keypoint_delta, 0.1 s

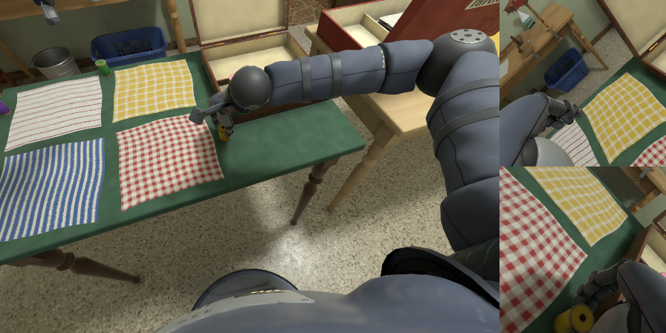R -69 463 408, 0 100 0, -56 0 83, 24, tips 15 28 124, 23 67 125, 6 67 125, -9 40 61, -21 39 55. L -279 152 391, 0 100 0, 21 0 -98, 96, tips 15 12 123, 21 -106 124, 4 -106 125, -13 -107 122, -28 -104 102. Base. Head -12 58. Camera 1304, 0 85 53, 100 0 0

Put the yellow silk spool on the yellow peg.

R500500500492500512508500488t501510498i499493498m500494498r500500497l500500499 L500500500 E500500
